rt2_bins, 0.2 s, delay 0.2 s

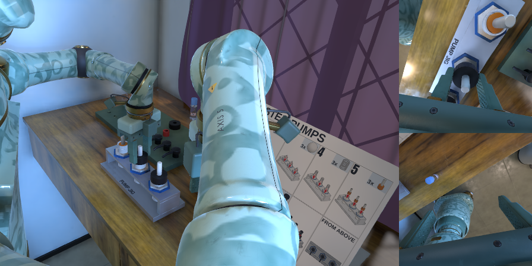R 441 -234 283, 0 0 -100, 0 -100 0, 110. L 440 185 107, 0 0 -100, 84 53 0, 40. Base. Camera 259 -546 614, 37 78 -50, 92 -39 8

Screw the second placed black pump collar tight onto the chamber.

0 128 128 128 128 128 128 0 128 128 128 127 128 143 127 128 128 128
